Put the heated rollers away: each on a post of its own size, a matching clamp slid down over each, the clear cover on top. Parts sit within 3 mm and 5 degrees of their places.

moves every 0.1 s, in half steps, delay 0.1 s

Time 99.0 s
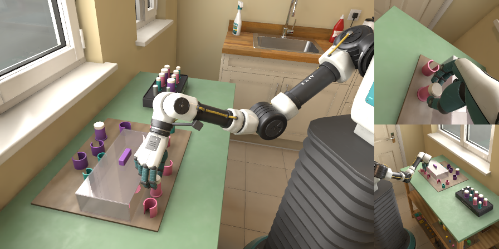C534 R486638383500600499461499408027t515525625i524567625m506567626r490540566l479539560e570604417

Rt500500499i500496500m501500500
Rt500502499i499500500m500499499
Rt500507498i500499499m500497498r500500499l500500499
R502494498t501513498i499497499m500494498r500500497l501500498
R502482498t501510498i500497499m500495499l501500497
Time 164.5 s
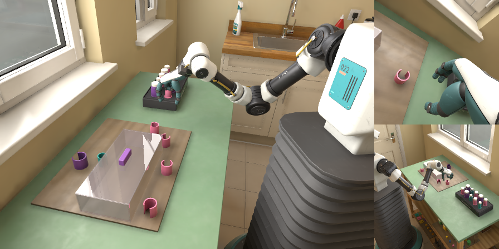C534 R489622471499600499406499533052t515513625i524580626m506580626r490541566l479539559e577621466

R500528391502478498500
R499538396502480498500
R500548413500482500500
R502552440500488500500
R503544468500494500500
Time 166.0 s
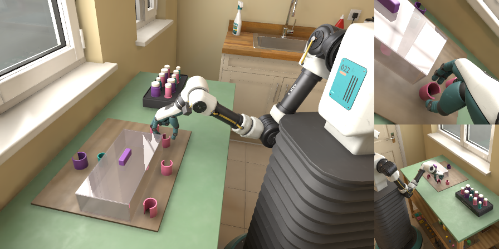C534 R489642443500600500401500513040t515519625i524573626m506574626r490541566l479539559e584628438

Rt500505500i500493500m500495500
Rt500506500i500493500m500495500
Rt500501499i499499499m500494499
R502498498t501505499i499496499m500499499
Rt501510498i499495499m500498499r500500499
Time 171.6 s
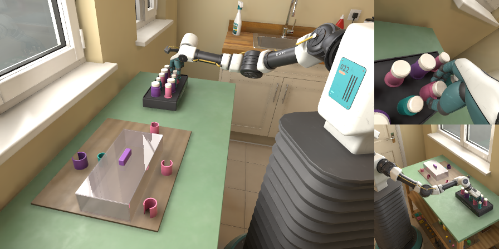C534 R493632566500600500454500589031t515522624i525568626m506569625r490543556l478542551e576590505

R502496498500498500500t501507499i499496499m500497499
R503494496500496500500t500501500i500500501m500499500
R503492496500498500500t500498500i500502500m500502500
R503488496500502500500t500496500i500504500m500504500
R502478498500504500500t500494500i500509499m500507500r500499502l500499501
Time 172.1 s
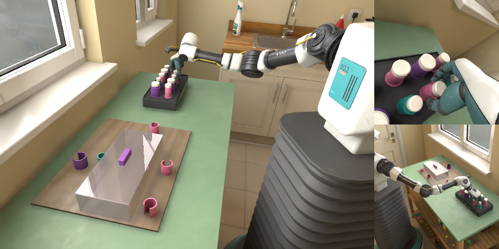C534 R493631566500600500453500588036t515520625i525570626m507571625r490543556l478542551e576590506

R501464496r500497503l501498505
R500440490500496500500t500499500i499504500r500498506l500499503
R498422477500490500500r500499504l501499505
R493428458500480500500r500500503l501499504
R486450439500470500500r500500502
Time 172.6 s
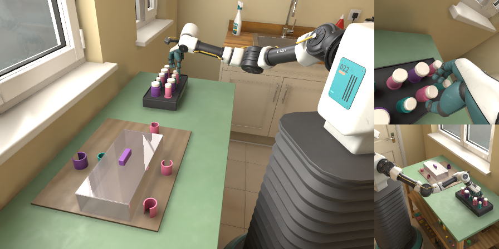C534 R491617562500600500447500585045t515517625i524577626m507577625r490540562l479540557e578585509

R482476426500462500500r500500502l500499502
R481490422500460500500r500500502l500500502
R479500419498460500500r500500502
R477500421498460500500r500500502
R477500421498460500500
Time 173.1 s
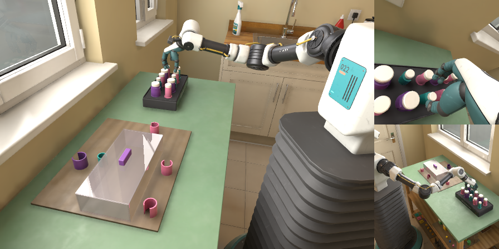C534 R486615543500600501422500562045t515517625i524577626m507577625r490540565l479539560e583585512

R479500421500460500500
R479502421500460502500
R479504421498460502500
R479504421498460500500
R479506421500460500500
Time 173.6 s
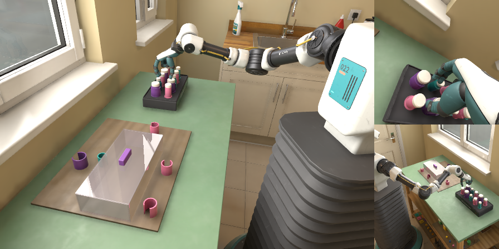C534 R480617524500600500405500532045t515517625i524577626m507577625r490540566l479539560e581590508

R479512421500460500500
R478518423500462500500
R481526430498466500500
R485532443498472500500
R492532464500480500500
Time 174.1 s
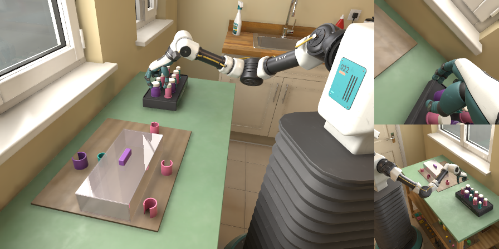C534 R474623506500600500400500500045t515517625i524577626m507577625r490540566l479539560e575598499

R497524481
R501512494
hold
hold
hold
B500500503
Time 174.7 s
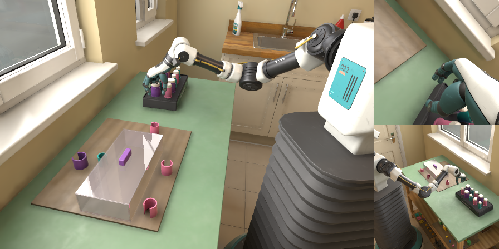C534 R474626504500600500400500496045t515517625i524577626m507577625r490540566l479539560e574600496

B499499514
R502496498500498500500 B499497529
B498496543
R500498500500500500500 B497495554
B497494565
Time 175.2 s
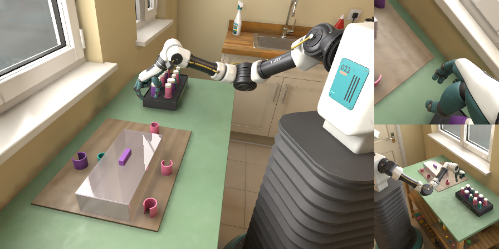C534 R463627487500600500401500484045t515517625i524577626m507577625r490540566l479539560e563600492

R503496496 B497494571
B497494573
B497494573
B497494567
B498495559
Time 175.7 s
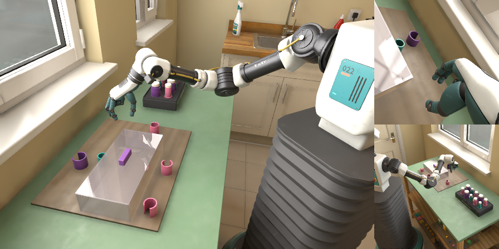C534 R446627445500600500409500459045t515517625i524577626m507577625r490540566l479539560e542600476

B498496548
B498497535
B499498520
hold
hold
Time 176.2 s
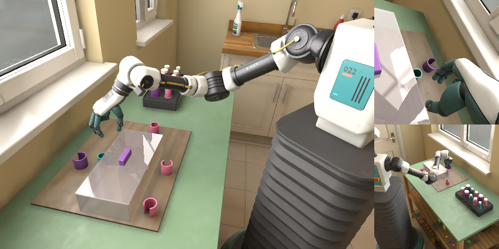C534 R442627427500600500414500449045t515517625i524577626m507577625r490540566l479539560e534600468

hold
hold
R501496494500496500500
R500496490500488500500
R497494479500478500500
R495494471500470500500
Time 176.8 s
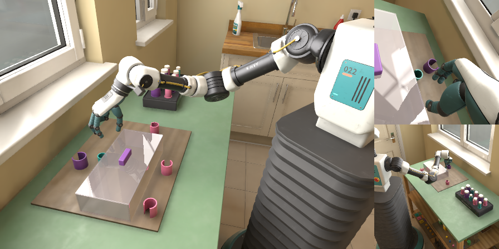C534 R442626425500600500418500442045t515517625i524577626m507577625r490540566l479539560e533600466

R494496464500464500500
R492496462500460502500
R492502462500458502500
R492512464500460500500
R495530469500466500500
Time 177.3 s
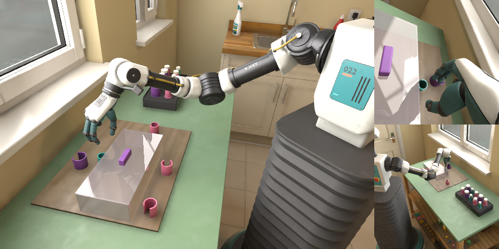C534 R439627417500600500440500420045t515517625i524577626m507577625r490540566l479539560e527597454

R496544475498474500500
R500542486500484502500
R503530494
R504514501
R504502501500500500500
